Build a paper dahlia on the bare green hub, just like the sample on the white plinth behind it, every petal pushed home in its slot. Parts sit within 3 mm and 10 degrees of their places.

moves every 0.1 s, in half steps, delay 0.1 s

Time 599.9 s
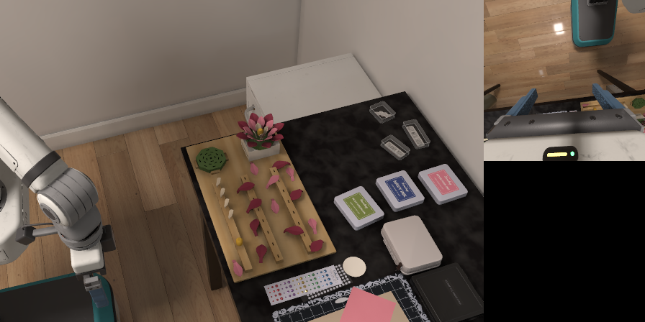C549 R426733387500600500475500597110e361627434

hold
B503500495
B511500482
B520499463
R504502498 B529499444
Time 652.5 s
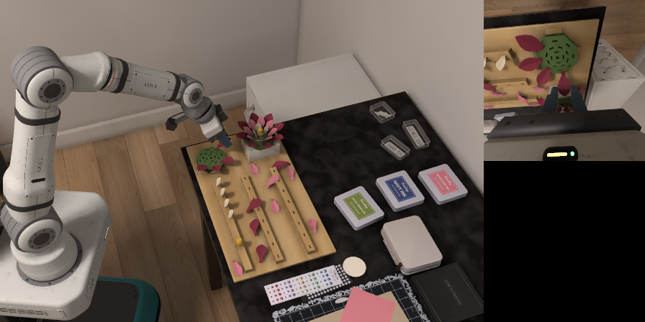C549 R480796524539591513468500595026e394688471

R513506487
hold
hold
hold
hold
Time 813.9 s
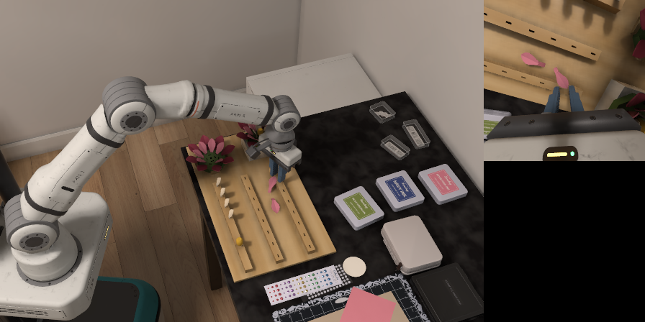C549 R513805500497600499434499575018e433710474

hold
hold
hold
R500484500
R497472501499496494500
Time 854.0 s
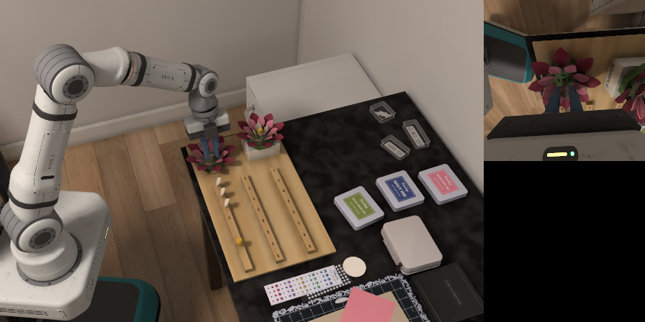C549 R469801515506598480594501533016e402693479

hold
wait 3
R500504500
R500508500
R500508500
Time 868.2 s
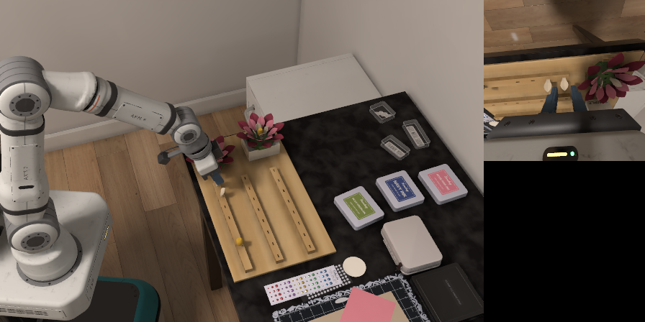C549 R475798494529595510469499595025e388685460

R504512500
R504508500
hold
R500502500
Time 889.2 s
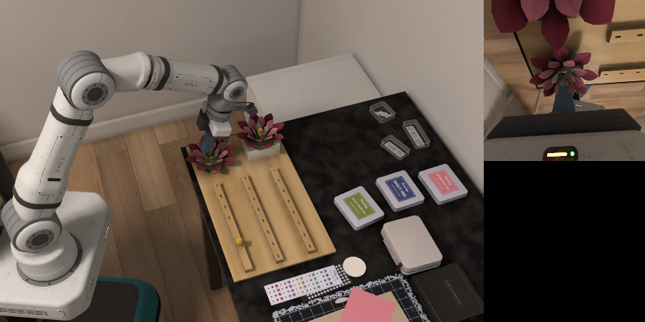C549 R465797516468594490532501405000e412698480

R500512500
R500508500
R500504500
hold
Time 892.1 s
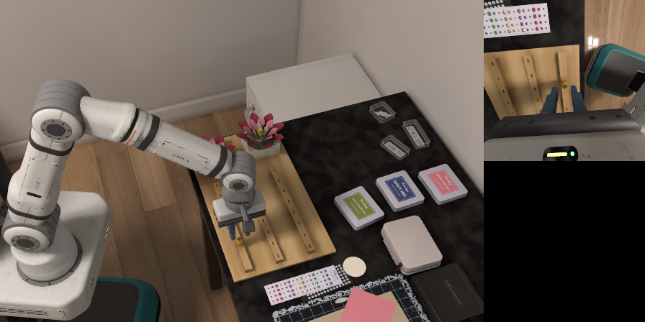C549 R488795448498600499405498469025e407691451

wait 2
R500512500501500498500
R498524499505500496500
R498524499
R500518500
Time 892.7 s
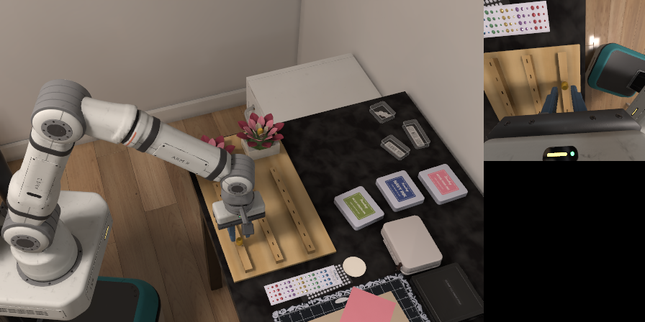C549 R488797448500600501405500469025e408691450

R502514501
R500512500
hold
hold
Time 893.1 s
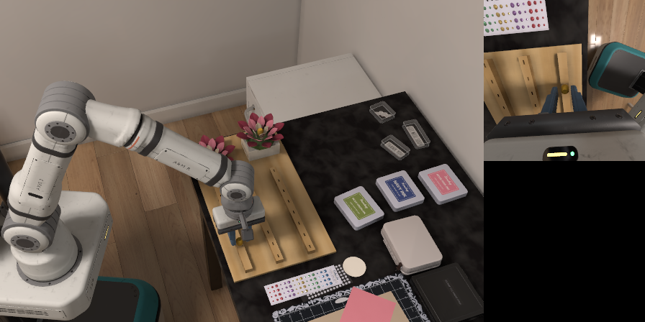C549 R488801448500600501405500469025e409692450

R500498500500500500497
hold
R500500500500500500497
R500500500500500500497
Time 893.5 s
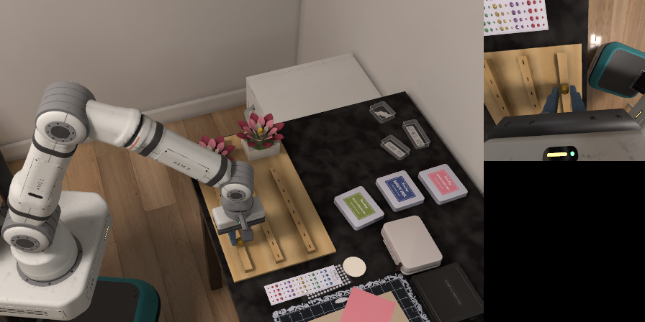C549 R488801448500600501405500469022e409692450

R500500500500500500497
R500500500500500500497
R498500499500500500497
R498500499500500500497
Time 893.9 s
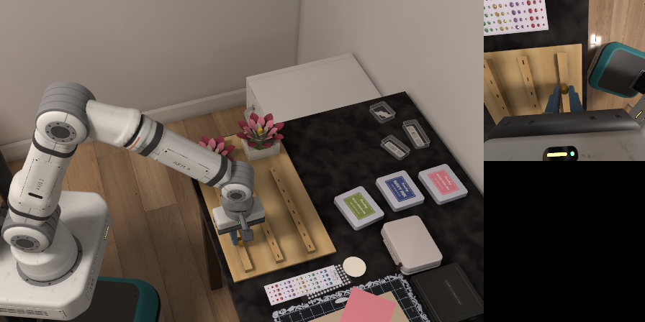C549 R488801448500600501405500469016e409692450

hold
R500500500500500500497
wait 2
R500488500
R499474502
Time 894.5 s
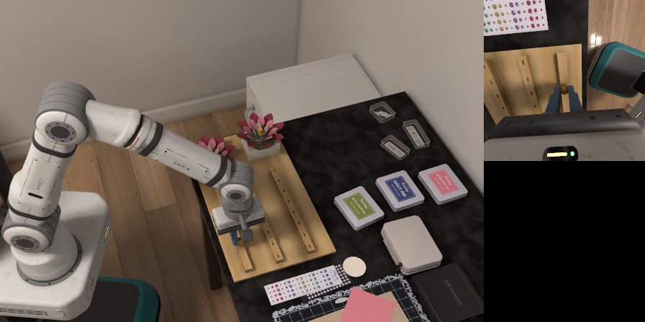C549 R488800448500600502405501469015e409691450

R497458508
R495446516
R491430532
R484424551
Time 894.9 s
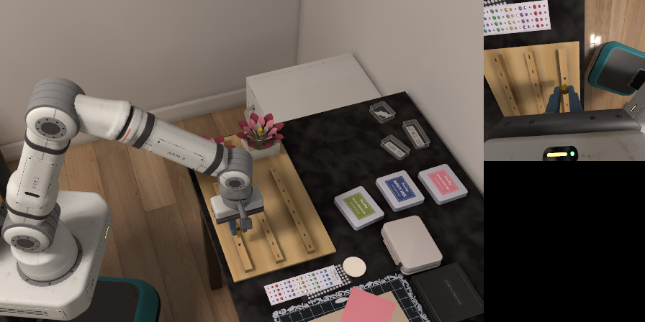C549 R487789452500600501405501469015e403689452

R479438579
R473462599499500502500
R469480610
R468490612
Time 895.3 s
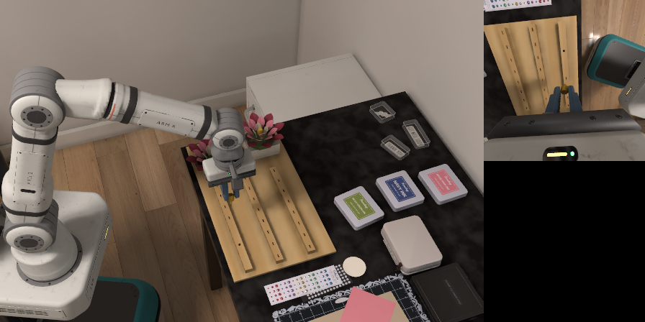C549 R482779472500600500405500469015e396686457

R468496612502498501500
R468502612
R468508612
R468516612
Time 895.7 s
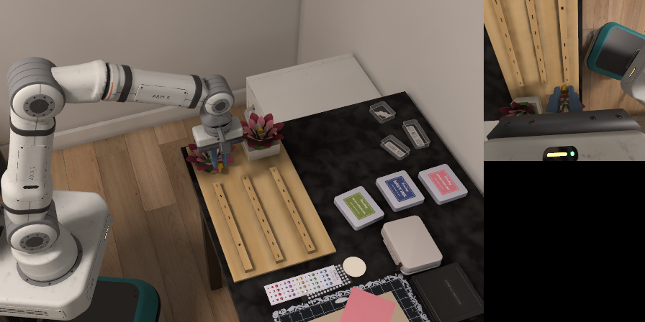C549 R475779496500600500405500468015e394687463

R471532607
R474548595500500500500
R482562567
R489568540
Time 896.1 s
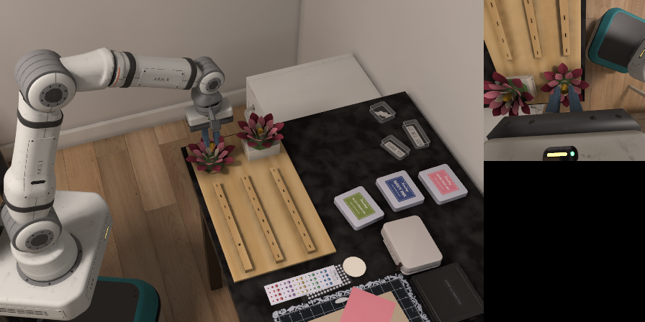C549 R470786514500600499405500468015e396688469

R496556518502500501500
R497538508
R500518500
R500506500
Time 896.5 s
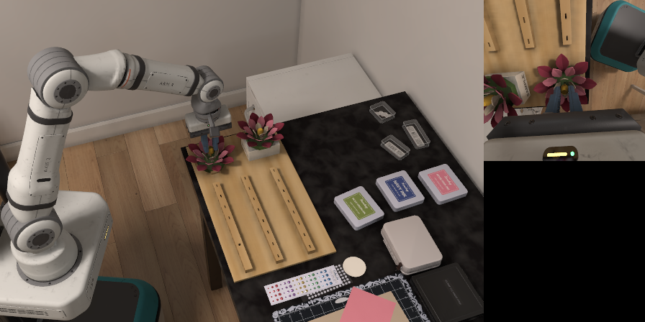C549 R469797518499600500405499468015e401691474

hold
R500500500
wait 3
R500502500
R498506499500498500500
R498506499
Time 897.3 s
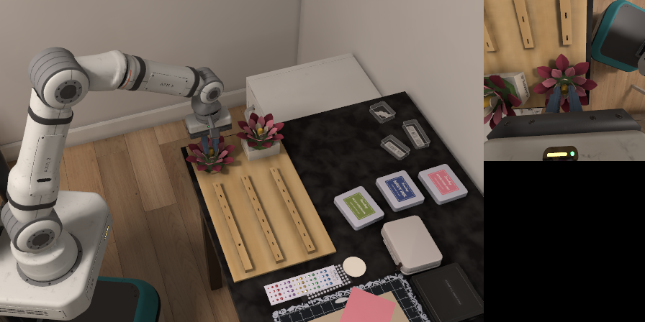C549 R469797518499600500405499468015e401691474

R500504500
R500504500
hold
R500502500
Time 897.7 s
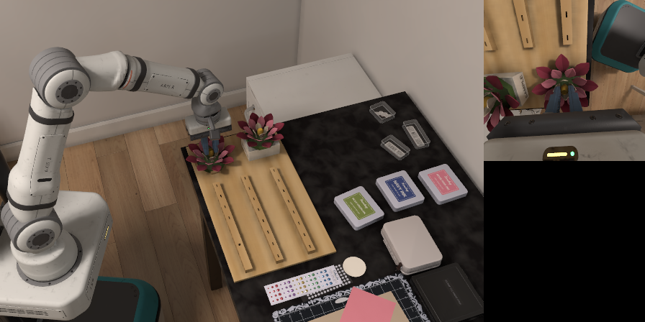C549 R469799518499600500406499467015e401691475

hold
R500500500
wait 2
R500500500
R500502500
hold
R500502500
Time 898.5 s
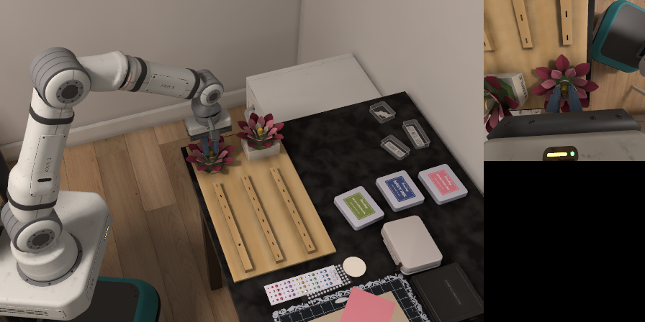C549 R469799518499600500406499467015e402691475

hold
R500500500500500500503
hold
hold
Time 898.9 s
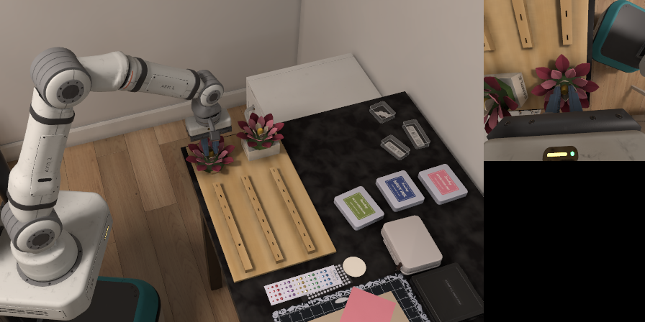C549 R469799518499600500406499467018e402691475

R500492500
R500484500500500500497
R500486500
hold
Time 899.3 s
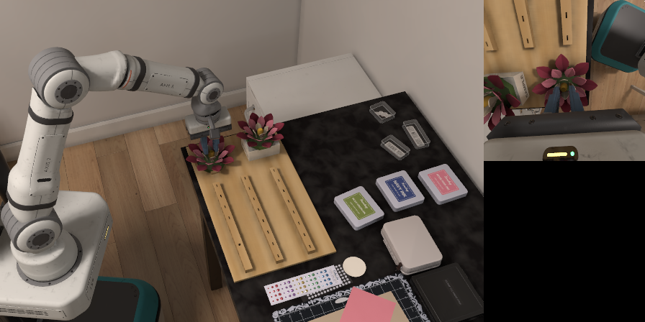C549 R469797518499600500406499467016e401691474

R500500500500500500497
R498500499500500500497
R498500499500500500497
R500500500500500500497
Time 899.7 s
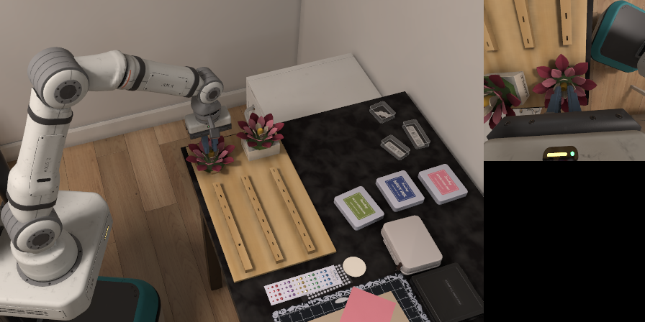C549 R468797518499600500406499467010e401691474

hold
R500500500500500500497
hold
hold
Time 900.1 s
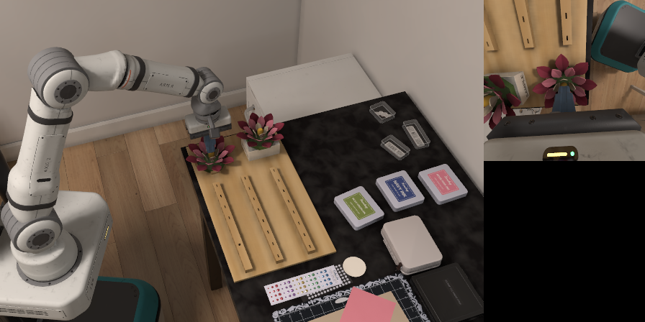C549 R469797518499600500406499467000e401691474

R500506500
R500510500
R500510500
R500508500
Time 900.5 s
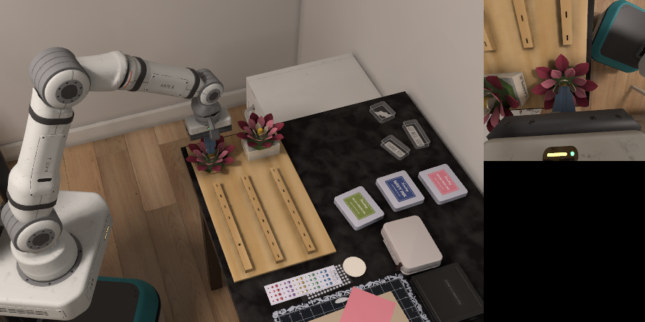C549 R469799518499600500406499467000e401691475

hold
hold
R500488500
R502472497500500500540
R508456476500500500540
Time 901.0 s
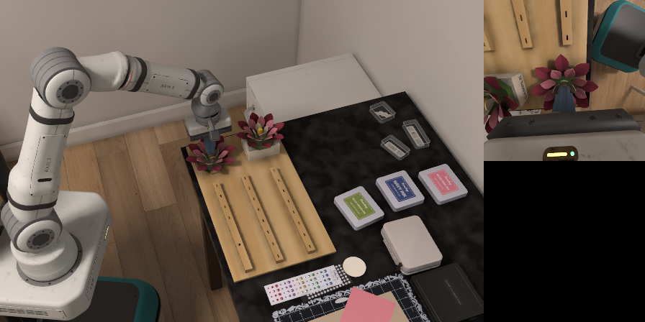C549 R469797518499600500406499467000e401691474

R514450455500500500540
R519444439500500500540
R522444431500500500540
R520452437500500500540
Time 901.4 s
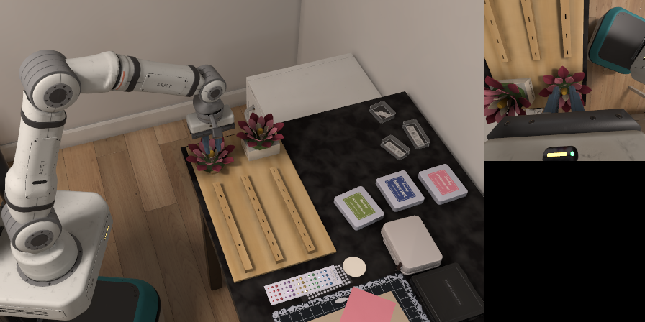C549 R472786508499600500406499467028e396688467

R517460450500500500538
R512472465
R508482476
R505492489
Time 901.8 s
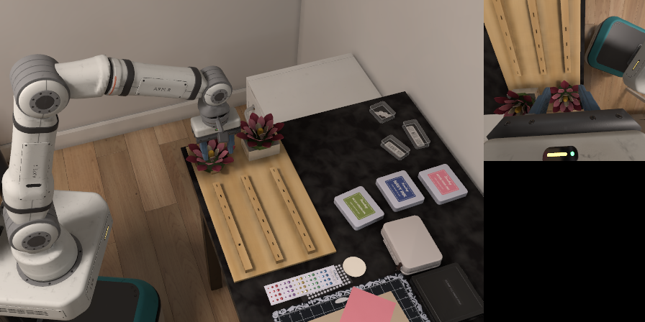C549 R475779498499600501406499467064e395687463

hold
hold
hold
hold
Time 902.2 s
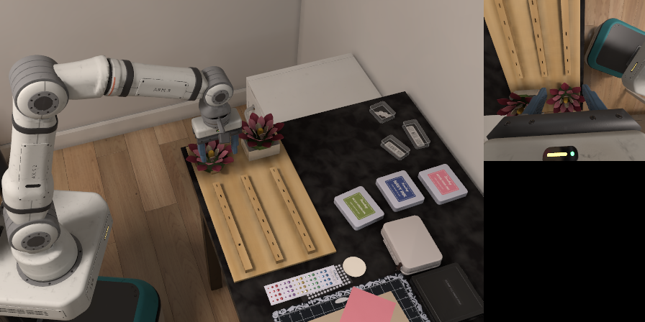C549 R476778497499600501406499467070e395687463

hold
hold
hold
hold
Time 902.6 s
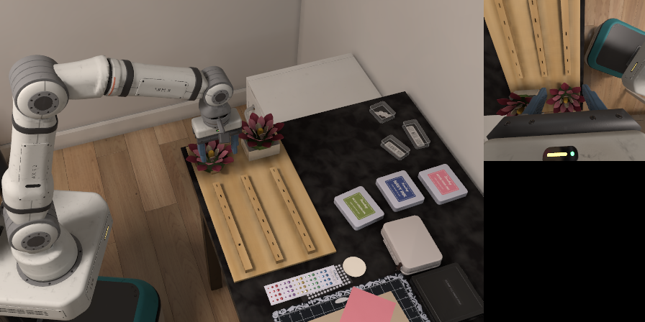C549 R476778497499600500406499467070e395687463

hold
hold
hold
hold
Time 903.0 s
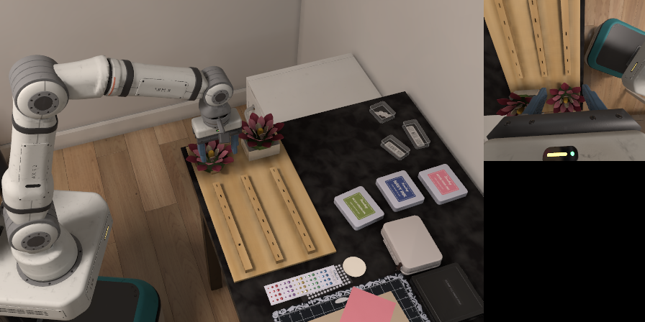C549 R476778497499600500406499467070e395687463

done
